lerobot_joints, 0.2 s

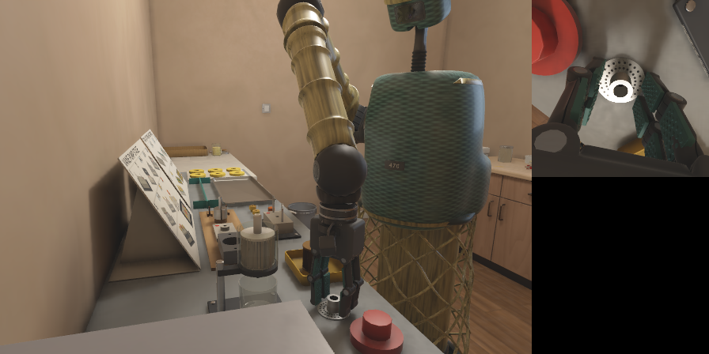R joints 128 -5 32 93 -33 -43 50, 740 96 30, 0 0 -100, 0 -100 0, 44. Torso joints 603. Base. Camera 1239 356 365, -75 -63 -21, -64 77 0
{"j1.pos": 127.8, "j2.pos": -5.1, "j3.pos": 31.6, "j4.pos": 93.0, "j5.pos": -32.7, "j6.pos": -42.9, "j7.pos": 49.5, "grip.pos": 39, "t1.pos": 602.6, "forward.pos": 0.0, "left.pos": 0.0, "turn_left.pos": 0.0}

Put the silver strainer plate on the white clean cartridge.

{"j1.pos": 127.8, "j2.pos": -5.1, "j3.pos": 31.5, "j4.pos": 93.1, "j5.pos": -32.7, "j6.pos": -42.8, "j7.pos": 49.6, "grip.pos": 39, "t1.pos": 602.5, "forward.pos": 0.2, "left.pos": 0.0, "turn_left.pos": 0.0}
